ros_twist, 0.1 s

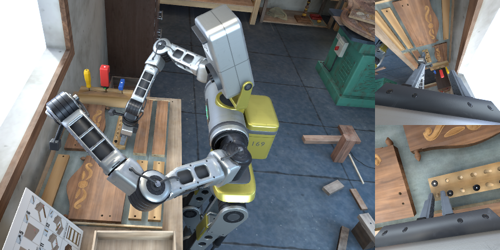R 434 -214 56, 25 0 -97, -3 -100 0, 17. L 533 132 459, 11 -58 -81, 88 -32 35, 60. Base. Camera 282 883 1166, -9 -74 -67, -99 2 11

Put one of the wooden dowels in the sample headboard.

right_twist: {linear: {x: 0.000, y: 0.001, z: -0.005}, angular: {x: 0.00, y: 0.00, z: 0.00}}
right_gripper: {position: 0.000}
left_twist: {linear: {x: 0.000, y: 0.000, z: 0.000}, angular: {x: 0.00, y: 0.00, z: 0.00}}
left_gripper: {position: 0.060}
cmd_vel: {linear: {x: 0.000, y: 0.000}, angular: {z: 0.00}}
